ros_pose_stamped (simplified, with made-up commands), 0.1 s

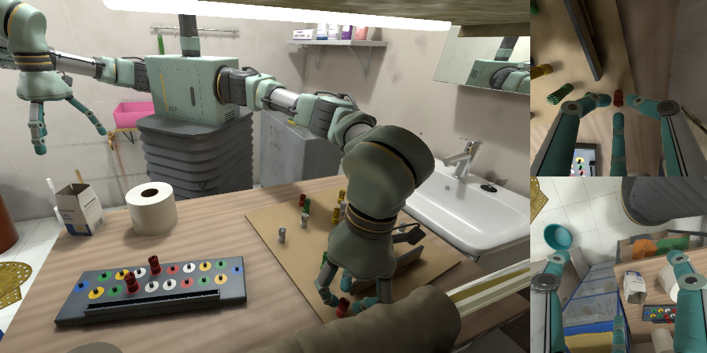R 449 -81 202, 0 0 -100, 0 100 0, 142, tips 0 -82 147, 71 41 147, -71 41 147. L 498 625 56, 0 0 -100, 41 91 0, 25, tips 0 21 146, 18 -11 147, -18 -10 147. Base. Camera 784 590 413, -81 -32 -48, -38 92 3
right_pose: {position: {x: 0.4487, y: -0.0809, z: 0.2019}, orientation: {x: 0.000, y: -1.000, z: 0.001, w: 0.001}}
right_gripper: {position: 0.1421}
right_thumb: {thumb_x: 0.0000, thumb_y: -0.0818, thumb_z: 0.1467}
right_index: {index_x: 0.0707, index_y: 0.0408, index_z: 0.1467}
right_middle: {middle_x: -0.0707, middle_y: 0.0408, middle_z: 0.1467}
left_pose: {position: {x: 0.4977, y: 0.6254, z: 0.0562}, orientation: {x: -0.212, y: -0.977, z: -0.001, w: 0.001}}
left_gripper: {position: 0.0253}
left_thumb: {thumb_x: 0.0000, thumb_y: 0.0206, thumb_z: 0.1463}
left_index: {index_x: 0.0179, index_y: -0.0106, index_z: 0.1466}
left_middle: {middle_x: -0.0177, middle_y: -0.0104, middle_z: 0.1468}
base: {forward: 0.0000, left: 0.0000, turn_left: 0.000}

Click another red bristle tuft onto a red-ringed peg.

right_pose: {position: {x: 0.4486, y: -0.0809, z: 0.2020}, orientation: {x: 0.000, y: -1.000, z: 0.000, w: 0.001}}
left_pose: {position: {x: 0.4977, y: 0.6252, z: 0.0443}, orientation: {x: -0.211, y: -0.977, z: 0.000, w: 0.001}}
left_gripper: {position: 0.0156}
left_thumb: {thumb_x: 0.0000, thumb_y: 0.0166, thumb_z: 0.1463}
left_index: {index_x: 0.0139, index_y: -0.0076, index_z: 0.1466}
left_middle: {middle_x: -0.0127, middle_y: -0.0074, middle_z: 0.1468}
base: {forward: -0.0001, left: 0.0000, turn_left: 0.000}
